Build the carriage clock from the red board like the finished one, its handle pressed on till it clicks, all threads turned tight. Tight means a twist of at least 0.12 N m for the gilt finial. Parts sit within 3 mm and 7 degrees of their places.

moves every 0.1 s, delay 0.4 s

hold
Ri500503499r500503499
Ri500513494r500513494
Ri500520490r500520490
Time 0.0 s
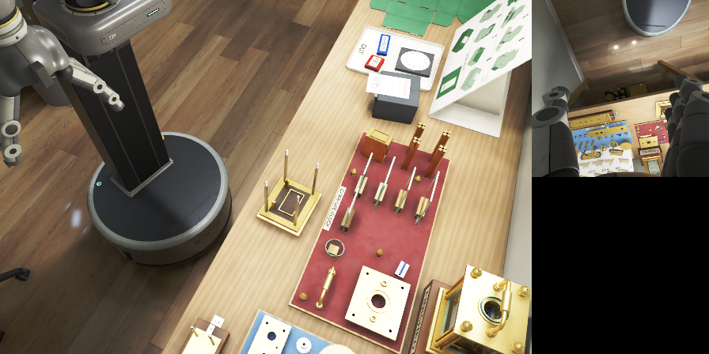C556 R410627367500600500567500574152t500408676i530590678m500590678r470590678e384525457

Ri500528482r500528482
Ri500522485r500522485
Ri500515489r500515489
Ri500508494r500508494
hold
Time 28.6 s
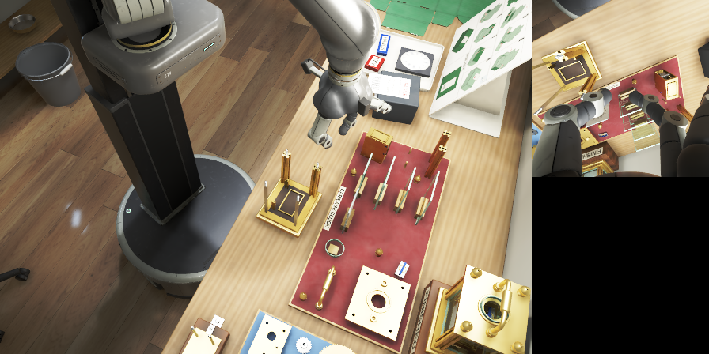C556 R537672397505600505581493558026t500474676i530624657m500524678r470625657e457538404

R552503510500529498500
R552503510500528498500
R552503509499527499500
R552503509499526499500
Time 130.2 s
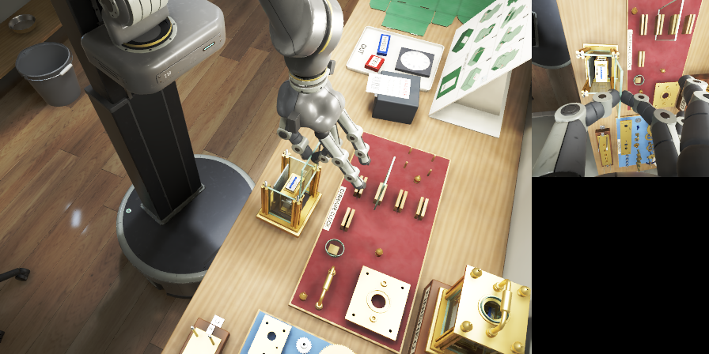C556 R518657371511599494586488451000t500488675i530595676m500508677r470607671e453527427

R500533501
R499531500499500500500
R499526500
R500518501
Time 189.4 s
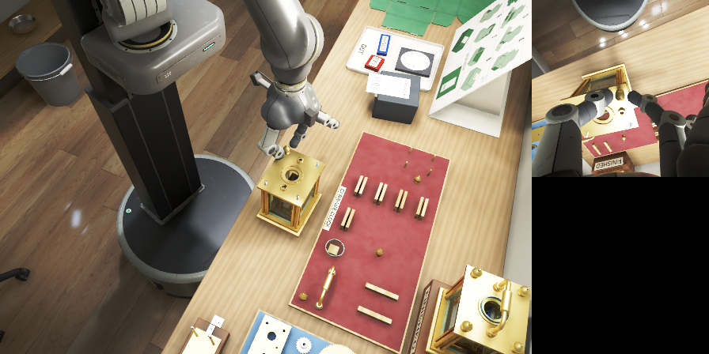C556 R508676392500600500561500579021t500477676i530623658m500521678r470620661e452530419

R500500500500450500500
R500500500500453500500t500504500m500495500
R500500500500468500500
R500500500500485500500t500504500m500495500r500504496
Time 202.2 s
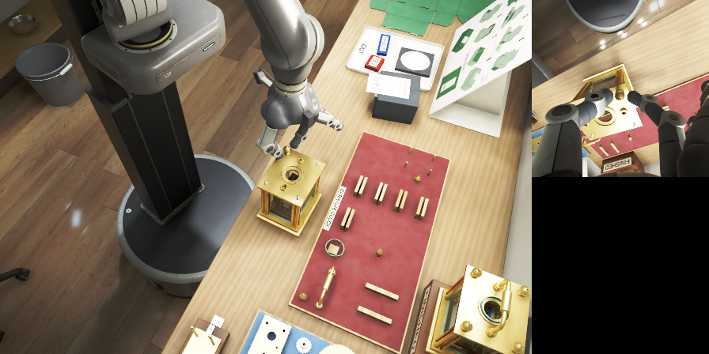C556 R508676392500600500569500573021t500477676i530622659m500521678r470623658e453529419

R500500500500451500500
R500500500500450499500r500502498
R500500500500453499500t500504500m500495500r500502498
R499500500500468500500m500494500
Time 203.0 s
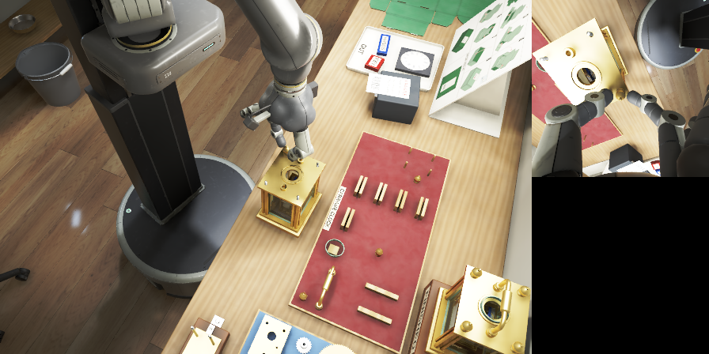C556 R507676391500600500437500578016t500478676i530624657m500518678r470623659e447531411

Rt500507497i500497502m500488495r500501499
R500500500500504500500t500513494i500493506m500476490r500497502
R500500500500522500500t500518492i500492506m500470485r500493505
R500499500500541500500i500492506m500471486r500492506
R500499500500549500500i500492506r500495504
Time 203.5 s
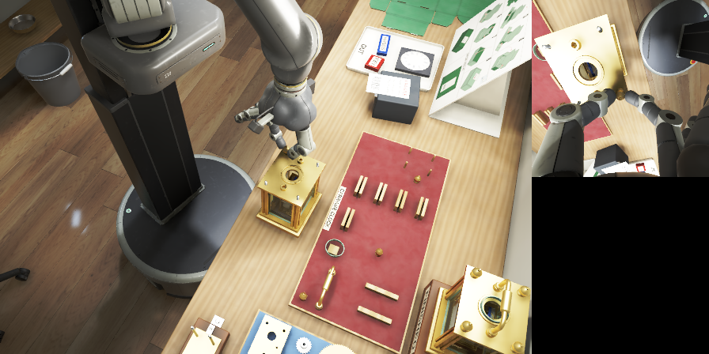C556 R508676391500600500433500574013t500481676i530624657m500517678r470622659e447531411

R500500499500551500500i500492505r500498501
R500500499500551500500i500492505
R500499500500551500500i500492505r500499500
R500499500500551500500i500492505r500495503
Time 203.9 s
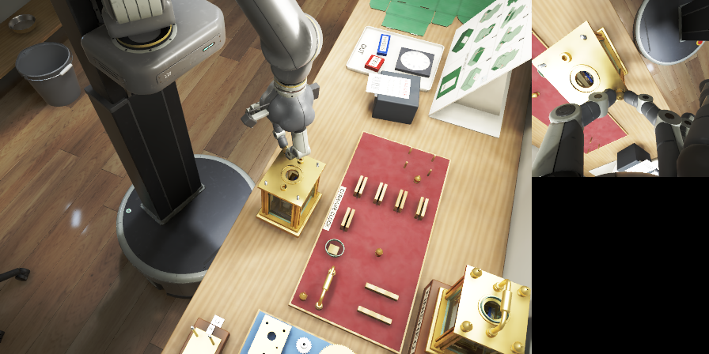C556 R508676392500600500461500592009t500482675i530616664m500515678r470611668e449531413

R499500500500550500500i500492505r500493504
R499500500500550500500i500491504r500493504
R499501500501551500500i500493504
R499502500501551501500i500495502m500476488r500496502
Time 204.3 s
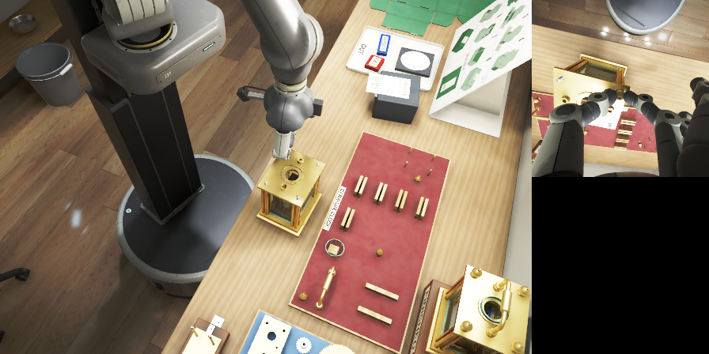C556 R508676392501600500538500592009t500482675i530607669m500514678r470609669e452530418

R499503501501551501500t500511496i500499501m500483493
R498504502501551500500t500507497i500503498m500490496r500499500
R498504503500551500500t500504499i500508496m500496499r500504498
R499504502500550501500t500502500i500512494m500498500r500509495
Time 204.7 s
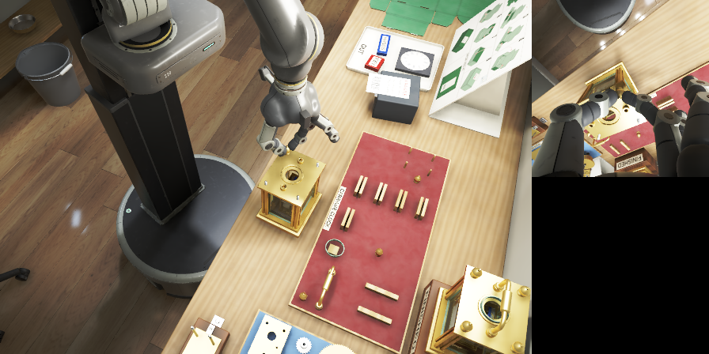C556 R508675391501600500592499538005t500484675i530597675m500512677r470602673e454529422

R500504502501547501500i500512493r500511493
R499504501501532500500i500510494r500509494
R499504501500515500500i500507495r500507495
R499503501500505500500i500505497r500505497
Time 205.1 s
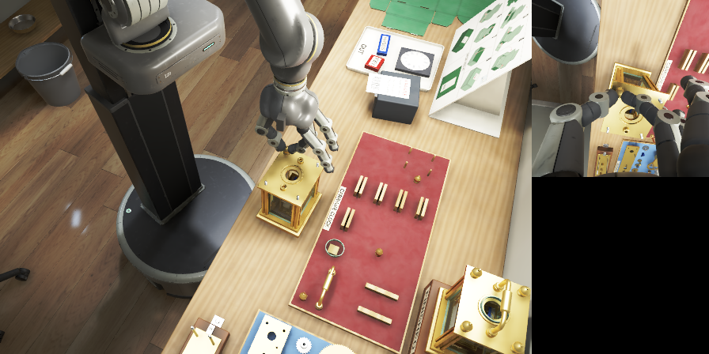C556 R508675391501600499588499452005t500484674i530600673m500512676r470602673e457529426

Ri500503498
hold
hold
Rt500501499m500498499
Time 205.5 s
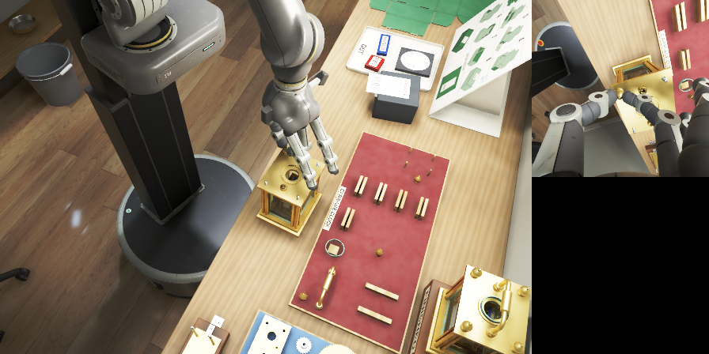C556 R508675391501600500562499422007t500483675i530611667m500513677r470611667e458529427

Rt500499500m500499500
Rt500498500m500501500
Rt500497500m500503500
Rt500496500m500504500
Rt500496500m500504500
Rm500503500
Rt500499500
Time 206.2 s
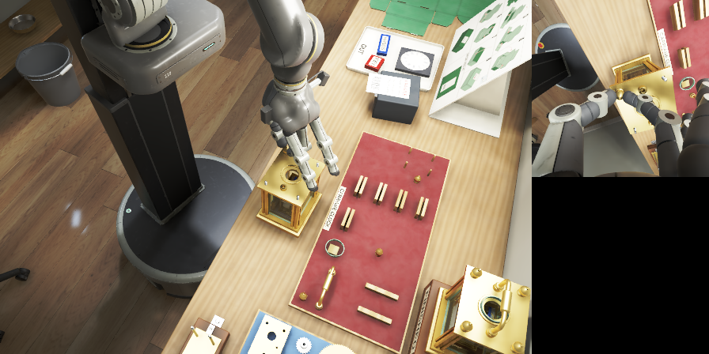C556 R508676391501600500561499421011t500481675i530614665m500515677r470615665e458529427

Ri500503498m500502500r500503498
Rt500499501i500506495m500502501r500506495
R500495500i500508494m500502501r500507494
R500485500i500507494r500506494
R502479497t500498500m500503500r500505496
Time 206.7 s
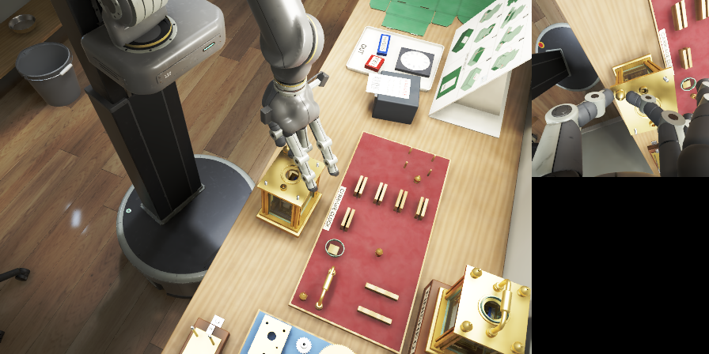C556 R508676392500600500562500421018t500477675i530615665m500519677r470615665e458529427

R507480493500499500500i500502498r500503497
R516488485500497501500i500504496m500502500
R525498476500494501500
R531507470500491500500
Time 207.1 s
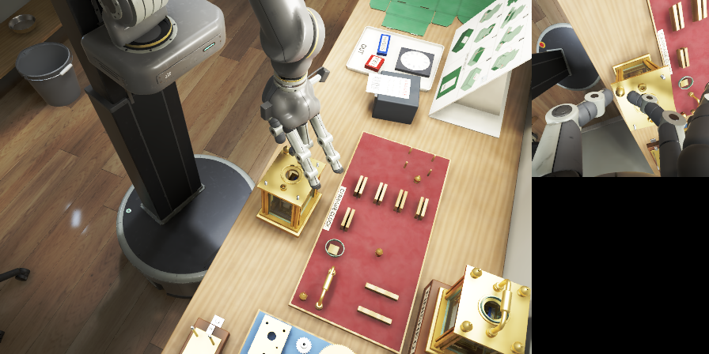C556 R508670391501600500562499421021t500476676i530622660m500521678r470623658e455527430

R534512468500487500500i500503497r500503497
R535514468500485500500r500503497
R535515468500485499500r500506495
R534516468500484499500i500503497
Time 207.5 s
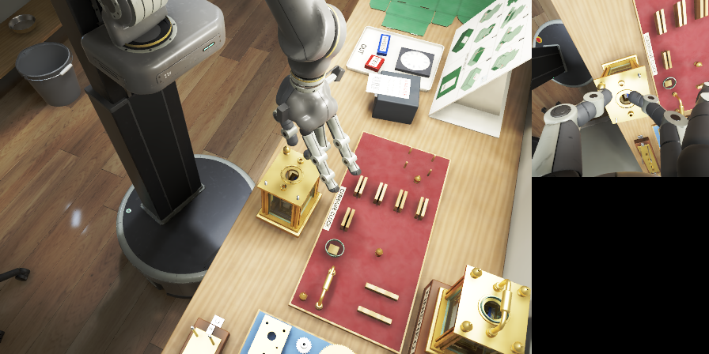C556 R516668383500600500567500426025t500475676i530621660m500523678r470619662e458529427

R533517468499484499500
R534519468499484499500
R533520469499484499500i500503497
R532523470499485499500
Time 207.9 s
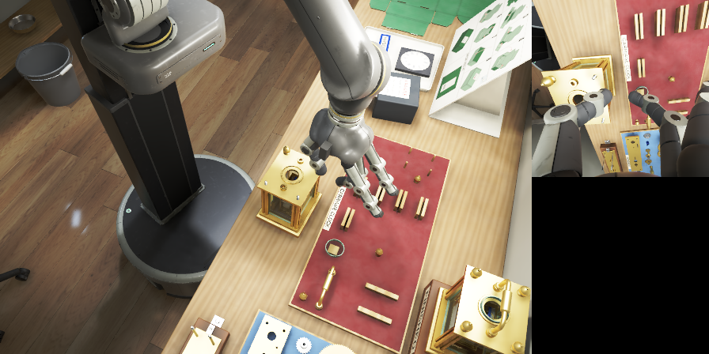C556 R533675367499600501584501446025t500475676i530620661m500523678r470621660e473542411

R531526471499485499500i500503497
R527529475499487499500i500506494
R521532480500492499500
R513529487500496499500
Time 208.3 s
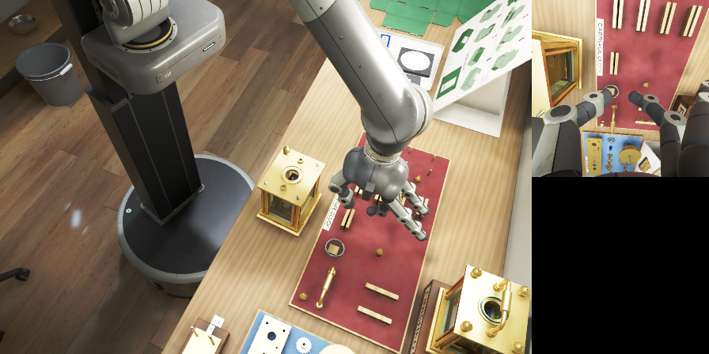C556 R548684353499600501595501467025t500475676i530618662m500523678r470625657e484557399

R506523494499498499500
R502514499
R501506500
hold
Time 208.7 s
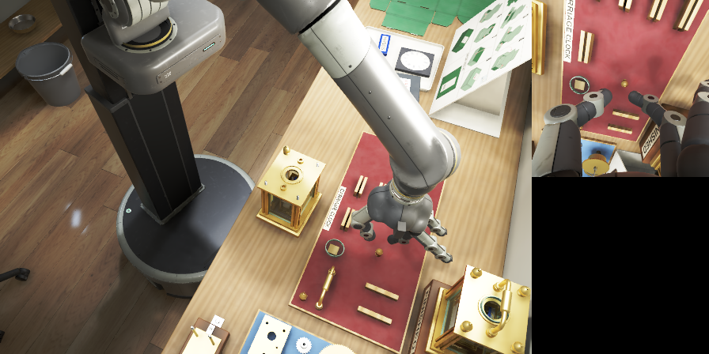C556 R557696345499600501598501480025t500475676i530619662m500523678r470625657e490570392

hold
hold
R500503501
R500508501
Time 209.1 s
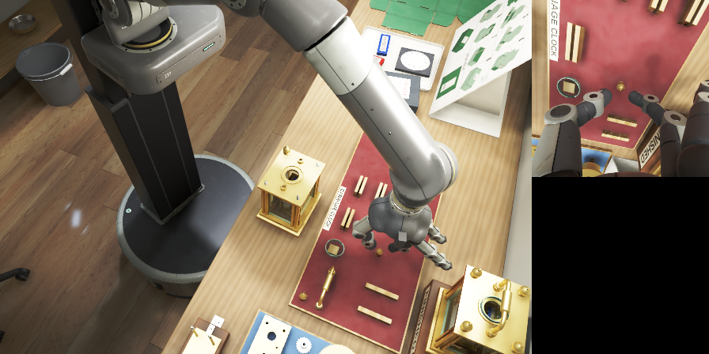C556 R558702344500600500598500482025t500475676i530619662m500523678r470625657e492576390

R500512501
R501514501
R501513500
R500511500
R499507500
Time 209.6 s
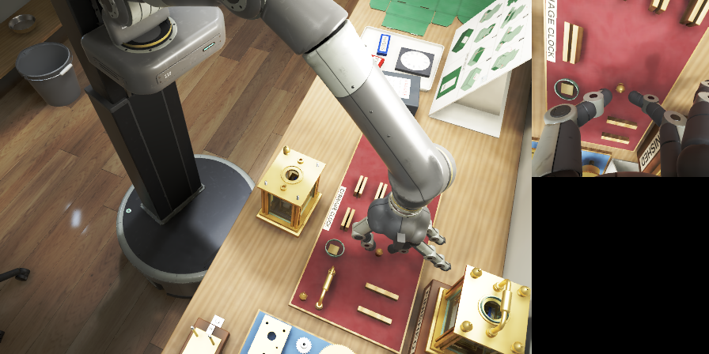C556 R558704344500600500598500482025t500475676i530619662m500523678r470625657e493576390

hold
R500500500
Rt500505500m500496500
hold
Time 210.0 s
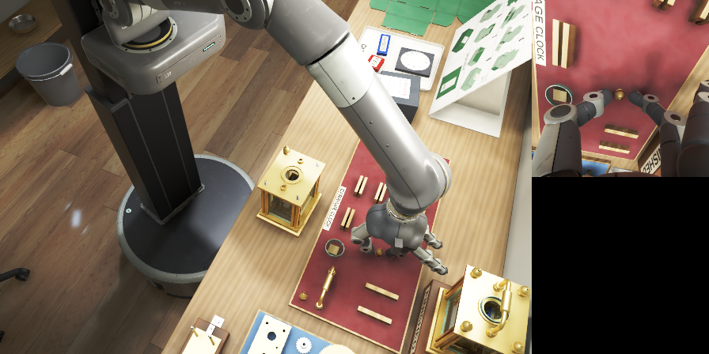C556 R558710344500600500598500482025t500475676i530619662m500523678r470625657e494580389

Rm500496500
Rt500505500m500496500
Rt500505500m500496500
Rt500505500m500496500
Rt500501500m500499500
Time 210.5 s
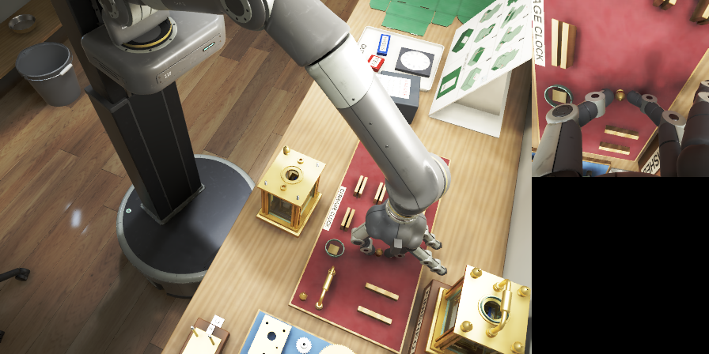C556 R558710344500600500598500482017t500479676i530619662m500519678r470625657e494580389

Rt500503499i500504496m500494498r500499501
Rt500506497i500501500m500490496r500495505
Rt500507497i500496503m500488495r500490508
Rt500508497i500494505m500488496
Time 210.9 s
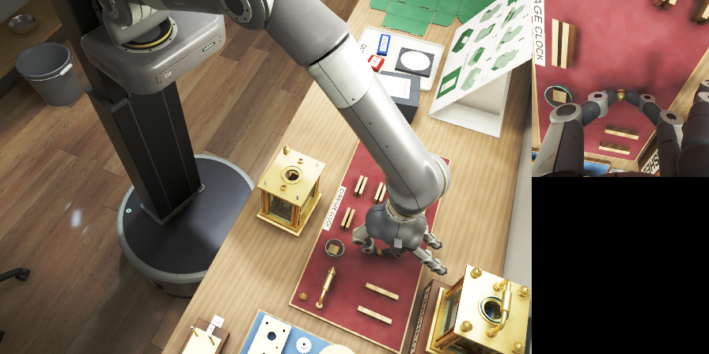C556 R558709344500600500598500482013t500481676i530619662m500518678r470625657e494580389

R500499500i500492506r500492506
R500497500i500492505r500492506
R500495500i500493504r500492505
R500493500i500494504r500492505
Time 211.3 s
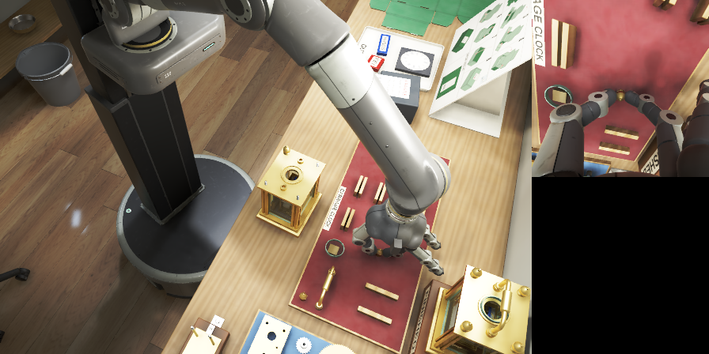C556 R558710344500600500598500482011t500482676i530617664m500516677r470618663e494580389

R499492500i500492505r500493504
R499492500r500492504
R500491500i500497502r500493504
R501491500i500499500r500494503
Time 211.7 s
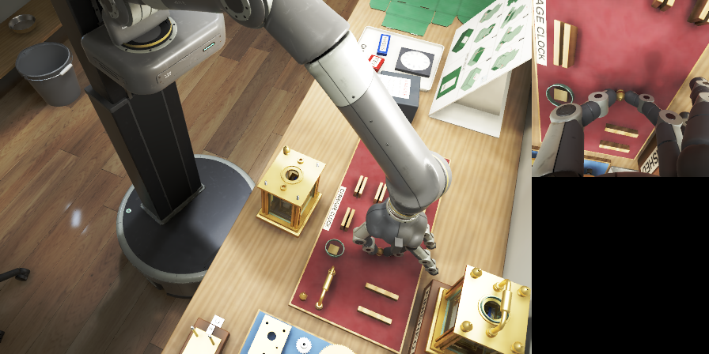C556 R558708344500600500598500482011t500482676i530607670m500516678r470607670e494579389

R500492500r500495502
R500495500
Ri500497501r500497501
hold
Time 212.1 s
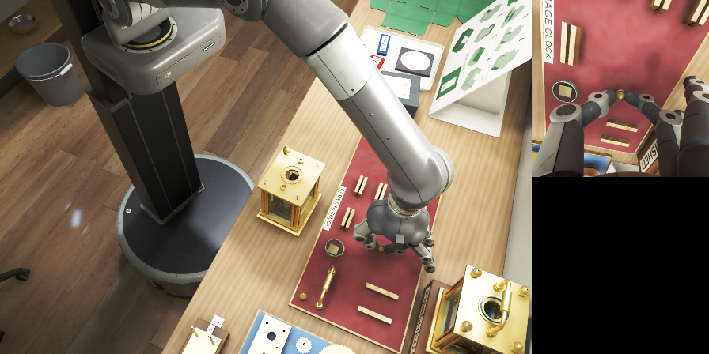C556 R558704344500600500598500482011t500482676i530602674m500516678r470600674e493577390

Ri500496502
Ri500496502
R495496501500499500500
R487490504500498500500
R478481508500494500500
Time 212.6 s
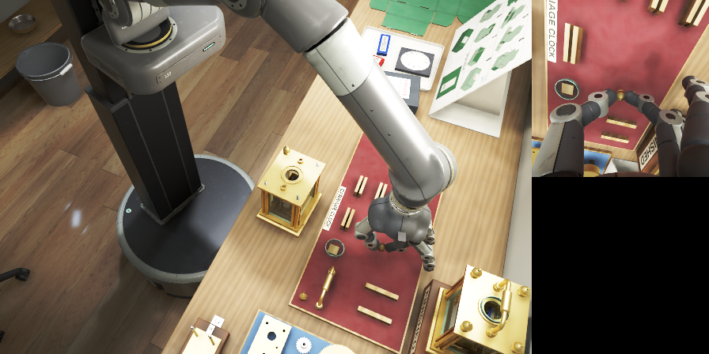C556 R558703344500600500598500482011t500482676i530598675m500516678r470595676e493576390

R469474512500488500500
R464470513500482500500
R462468514500479500500
R461468514501478500500
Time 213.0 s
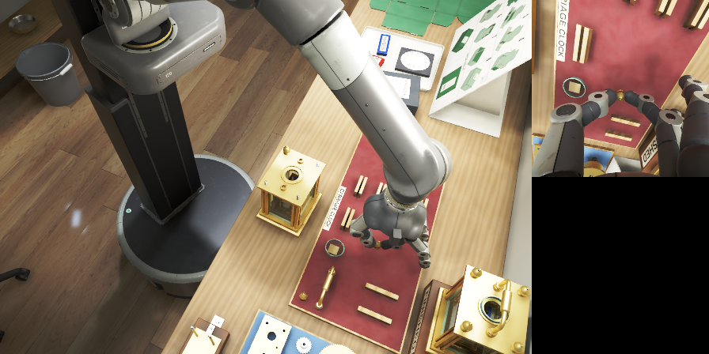C556 R553698346500600500599500486011t500482676i530595676m500516678r470595676e488569391

R461468514501477501500
R461469514500477501500
R461470514500478501500
R463475513501482501500
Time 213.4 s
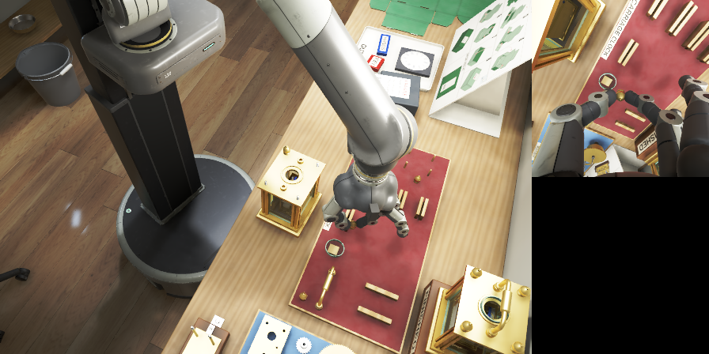C556 R539686351501600499599499512011t500482676i530595676m500516678r470595676e478556394

R467483511501488501500
R476494509501493501500
R486505505
R494509502
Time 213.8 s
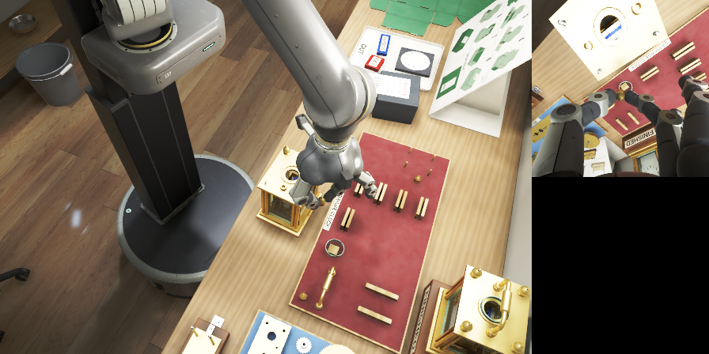C556 R522673358501600499589499545011t500482676i530595676m500516678r470595676e461541401

hold
hold
R500500500500500501500
R500500500
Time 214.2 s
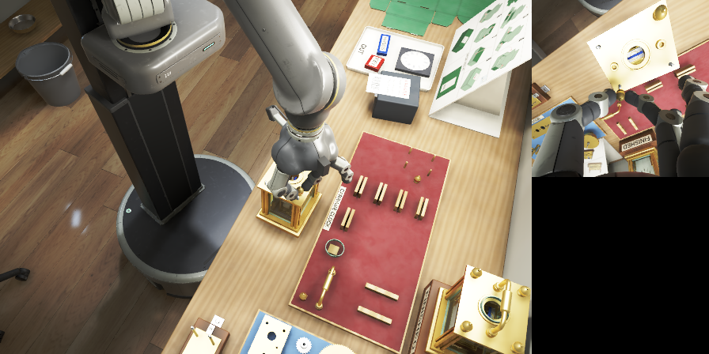C556 R512672361501600500585499553011t500482676i530595676m500516678r470595676e454536406

hold
R500501500
R500503500
R500504500
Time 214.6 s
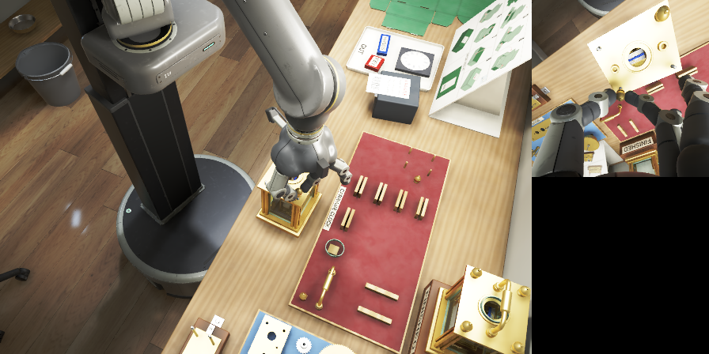C556 R512672361500600500585500553011t500482676i530595676m500516678r470595676e454536405

R500504500
R499503500
R499503500
R500502500
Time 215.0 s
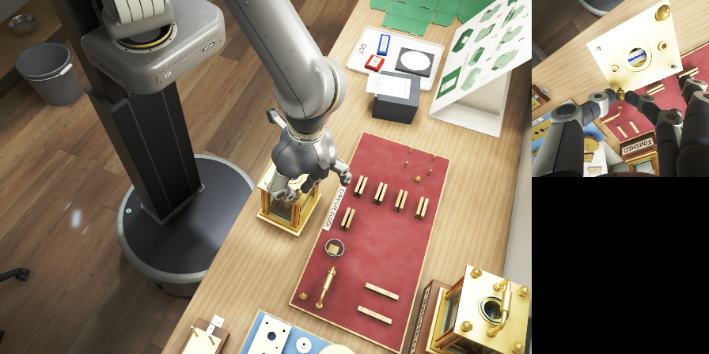C556 R512674361500600500585500553011t500482676i530595676m500516678r470595676e455537404

hold
R500500500500499499500
hold
R500500500500500500500
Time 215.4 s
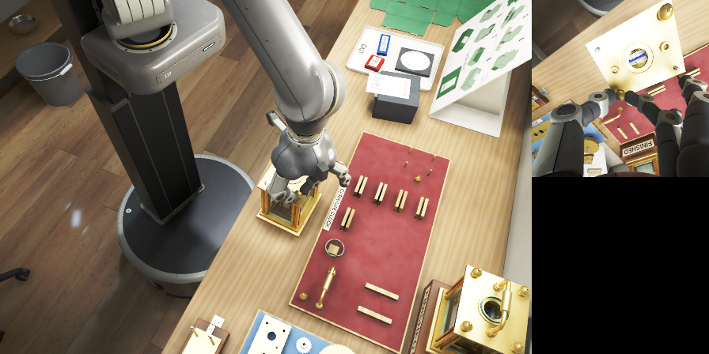C556 R512675361500600500585500553011t500482676i530595676m500516678r470595676e455537404

Rt500512495i500502499m500481492r500502499
R500502500t500518492m500473487
R500503500t500519492i500501499m500472486r500501500
R500504500i500499500r500499500
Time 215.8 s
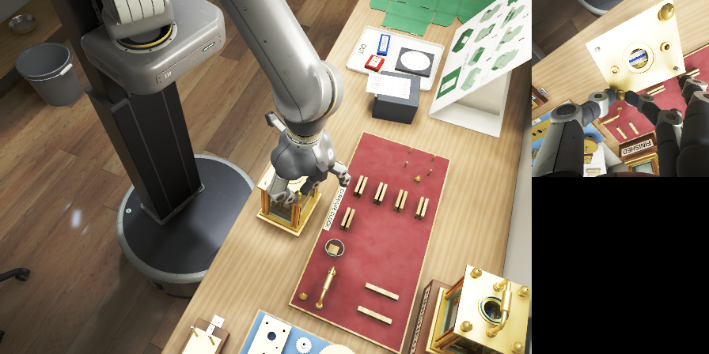C556 R512675361500600500585500553011t500482676i530595676m500516678r470595676e455537404

hold
Rr500498501
R500500500500513500500
R500500500500535500500
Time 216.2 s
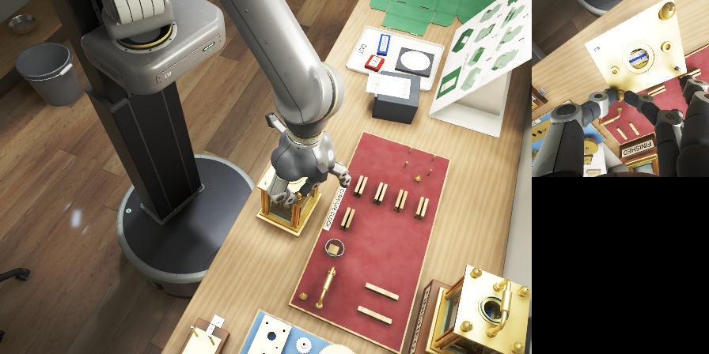C556 R512676361500600500585500553009t500483675i530596676m500515677r470596675e455538403

R501500501500549500500
R501500501500553500500
R500500500500554500500
R501500500500554499500
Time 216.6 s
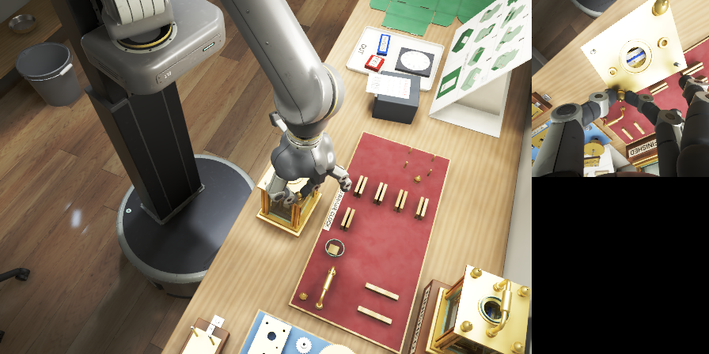C556 R512676361500600500595500530009t500483675i530595676m500515677r470595676e457537405

R501500500500554499500
R500500500500553500500
R501500500500553500500
R501500500500554500500
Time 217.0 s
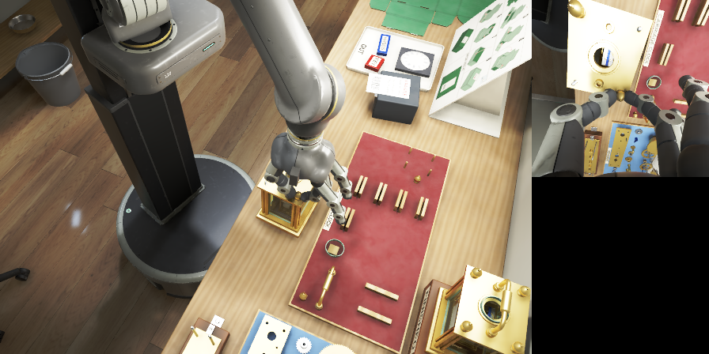C556 R512676361500600500586500450009t500483675i530595676m500515677r470595676e462537409

R500500500500554500500
R500500500500553500500
R500500500500553500500
R500500500500553500500
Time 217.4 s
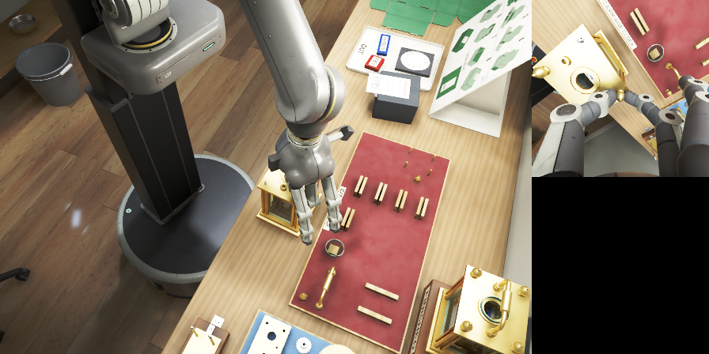C556 R512676361500600500531500405009t500483675i530595676m500515677r470595676e466537413

R501500501500554500500
R500500501500554500500
R500500500500553501500
R500500500500553501500
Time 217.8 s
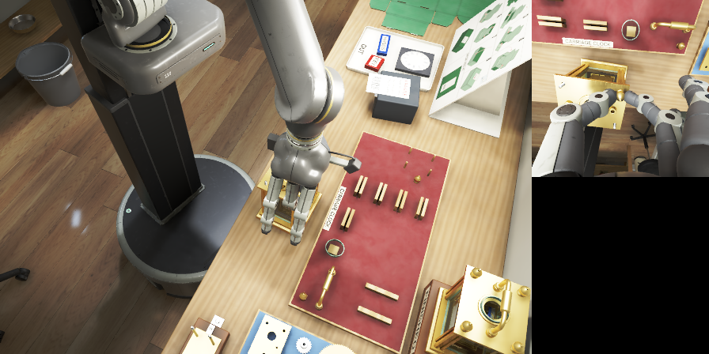C556 R512676361500600501442501418009t500483675i530595676m500515677r470595676e472537418

R500500500499543500500t500509496m500485494
R500500501500523500500t500499500m500499500
R500500500500508501500t500498500m500501500
R500501500500499501500t500497500m500502500
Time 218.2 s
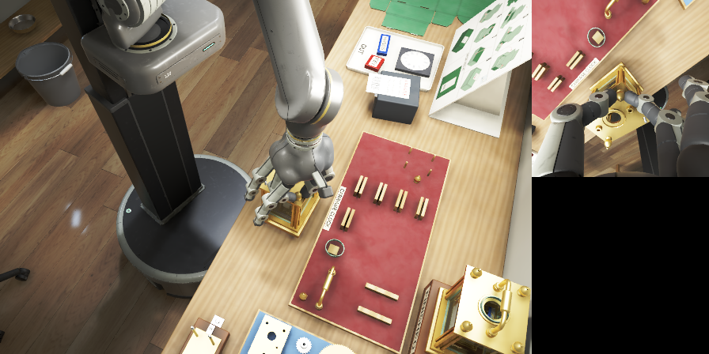C556 R512676361500600501401500488009t500483675i530595676m500515677r470594676e478539424

R500501501500484500500t500497500m500503500
R500500500500464500500t500497500
R500499499500451500500m500502500
R500500500500447500500t500498500i500512494r500513494
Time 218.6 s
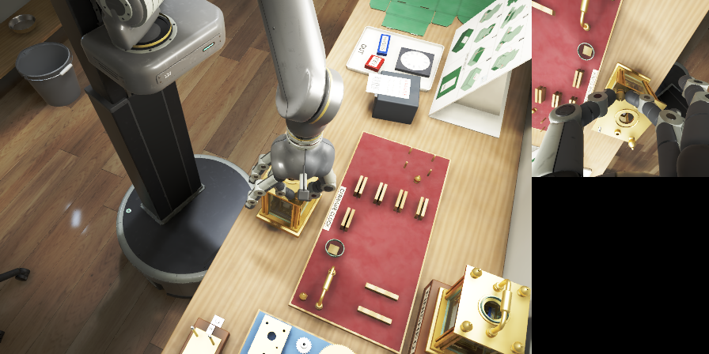C556 R512676361500600500400500510013t500481676i530595676m500517678r470594676e480540426

R500500500500447499500i500520489m500501500r500517491
R500499500500447499500i500520488m500501500r500517490
R499499500500447500500t500499500i500516489m500501500r500514490
R500500500500447500500i500512491r500513490
